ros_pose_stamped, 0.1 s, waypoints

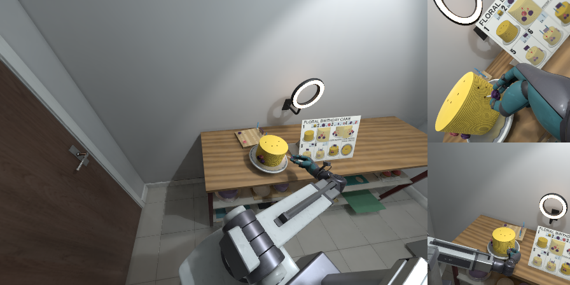R 271 -543 979, 85 47 -23, 41 -88 -24, 20, tips 15 29 122, 24 64 123, 6 65 123, -8 29 64, -17 31 57. Base. Camera 24 131 1655, 62 -33 -71, -47 -88 0
pose: {position: {x: 0.2711, y: -0.5431, z: 0.9788}, orientation: {x: -0.779, y: -0.098, z: -0.575, w: 0.228}}
gripper: {position: 0.0201}
thumb: {thumb_x: 0.0151, thumb_y: 0.0292, thumb_z: 0.1220}
index: {index_x: 0.0242, index_y: 0.0636, index_z: 0.1227}
middle: {middle_x: 0.0062, middle_y: 0.0651, middle_z: 0.1228}
ring: {ring_x: -0.0077, ring_y: 0.0288, ring_z: 0.0643}
little: {little_x: -0.0169, little_y: 0.0307, little_z: 0.0569}
base: {forward: 0.0000, left: 0.0000, turn_left: 0.000}

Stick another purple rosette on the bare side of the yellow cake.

pose: {position: {x: 0.2757, y: -0.5400, z: 0.9790}, orientation: {x: -0.783, y: -0.101, z: -0.570, w: 0.230}}
gripper: {position: 0.0052}
thumb: {thumb_x: 0.0164, thumb_y: 0.0402, thumb_z: 0.1190}
index: {index_x: 0.0234, index_y: 0.0589, index_z: 0.1217}
middle: {middle_x: 0.0059, middle_y: 0.0591, middle_z: 0.1208}
ring: {ring_x: -0.0080, ring_y: 0.0290, ring_z: 0.0627}
little: {little_x: -0.0160, little_y: 0.0307, little_z: 0.0577}
base: {forward: -0.0009, left: -0.0001, turn_left: 0.000}
